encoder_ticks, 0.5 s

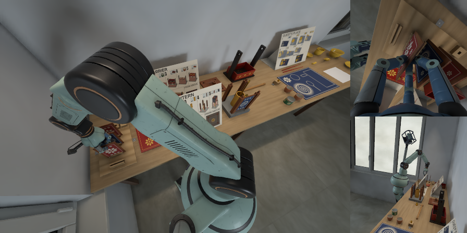R joints -41 38 91 -1 49 52, 392 368 951, -6 1 -100, 98 -17 -6, 2, tips 0 -11 146, 6 5 145, -6 5 145. Torso joints 311. Base. Head -32 57. Camera 28 173 1550, 46 -29 -84, -53 -85 0
1576,2485,3085,2039,2607,2638,2,0,-11,146,6,5,145,-6,5,145,311,0,0,2048,1684,2700

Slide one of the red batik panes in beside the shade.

1574,2437,3065,2040,2676,2640,0,0,-1,142,0,-2,141,1,-4,140,311,0,0,2048,1685,2699
